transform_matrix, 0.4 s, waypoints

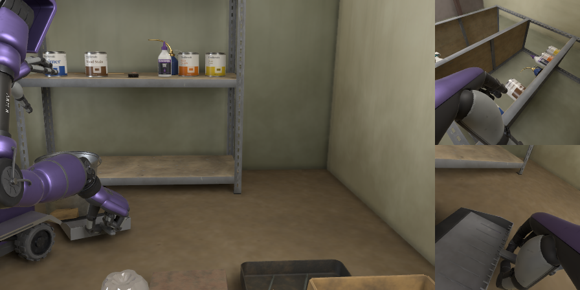R 484 -359 41, 2 27 -96, 87 -49 -12, 3, tips 30 61 195, 31 102 196, 11 79 109, -18 75 98, -39 73 89. L 635 93 561, 86 13 -50, -51 27 -82, 168, tips 26 19 216, 37 -183 218, 7 -183 219, -22 -184 213, -49 -181 180. Camera -683 -1417 774, 87 42 -24, 44 -90 1
right matrix: 0.500 0.866 0.019 0.484 0.830 -0.486 0.273 -0.359 0.246 -0.121 -0.962 0.041; gripper: 0.003; thumb: 0.030 0.061 0.195; index: 0.031 0.102 0.196; middle: 0.011 0.079 0.109; ring: -0.018 0.075 0.098; little: -0.039 0.073 0.089
left matrix: -0.027 -0.511 0.859 0.635 -0.955 0.268 0.130 0.093 -0.297 -0.816 -0.495 0.561; gripper: 0.168; thumb: 0.026 0.019 0.216; index: 0.037 -0.183 0.218; middle: 0.007 -0.183 0.219; ring: -0.022 -0.184 0.213; little: -0.049 -0.181 0.180

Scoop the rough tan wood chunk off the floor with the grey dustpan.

right matrix: 0.481 0.877 0.021 0.487 0.801 -0.448 0.397 -0.374 0.358 -0.174 -0.917 0.053; gripper: 0.000; thumb: 0.033 0.081 0.186; index: 0.035 0.083 0.187; ring: -0.018 0.076 0.097; little: -0.038 0.073 0.089
left matrix: -0.027 -0.512 0.858 0.636 -0.954 0.268 0.130 0.093 -0.297 -0.816 -0.496 0.561; thumb: 0.026 0.018 0.216; index: 0.037 -0.182 0.218
